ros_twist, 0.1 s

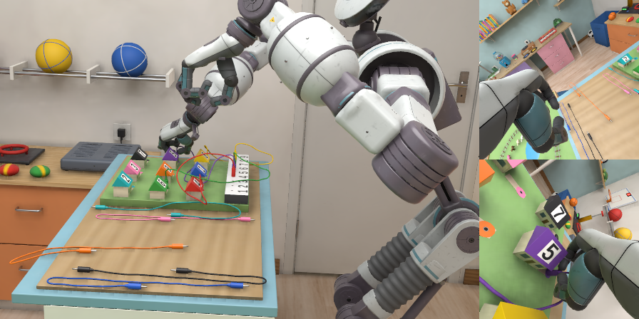R 731 -333 63, -8 -53 -84, 99 -14 0, 0, tips 22 46 130, 27 72 134, 9 54 87. L 519 450 405, 0 0 -100, -100 1 0, 8, tips 24 -39 133, 26 -79 135, 9 -54 93. Base. Camera 319 1790 688, 9 -96 -28, -99 -10 5

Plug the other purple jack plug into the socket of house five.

right_twist: {linear: {x: 0.003, y: 0.001, z: 0.021}, angular: {x: 0.00, y: 0.00, z: 0.00}}
right_gripper: {position: 0.011}
right_thumb: {thumb_x: 0.000, thumb_y: 0.000, thumb_z: 0.000}
right_index: {index_x: 0.000, index_y: 0.000, index_z: 0.000}
right_middle: {middle_x: 0.000, middle_y: 0.000, middle_z: 0.000}
left_twist: {linear: {x: 0.000, y: 0.000, z: 0.000}, angular: {x: 0.00, y: 0.00, z: 0.00}}
left_gripper: {position: 0.008}
left_thumb: {thumb_x: 0.000, thumb_y: 0.000, thumb_z: 0.000}
left_index: {index_x: 0.000, index_y: 0.000, index_z: 0.000}
left_middle: {middle_x: 0.000, middle_y: 0.000, middle_z: 0.000}
cmd_vel: {linear: {x: 0.000, y: 0.000}, angular: {z: 0.00}}
